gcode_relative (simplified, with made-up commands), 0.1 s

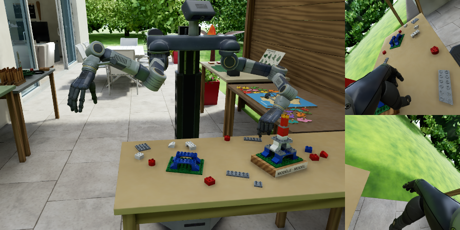R 562 -539 298, 0 0 -100, 91 -41 0, 96, tips 15 -12 123, 21 106 124, 4 106 125, -13 107 122, -28 104 102. L 455 299 81, 1 -1 -100, -38 92 -1, 28, tips 15 -17 124, 15 -76 125, 6 -44 74, -10 -41 66, -21 -39 59. Base. Camera 1658 -324 632, -94 12 -33, 12 99 0

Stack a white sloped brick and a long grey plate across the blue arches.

T2 G91 G1 X-8.1 Y22.9 Z-0.9 A0.2 B0.0 C-2.7 S27.5
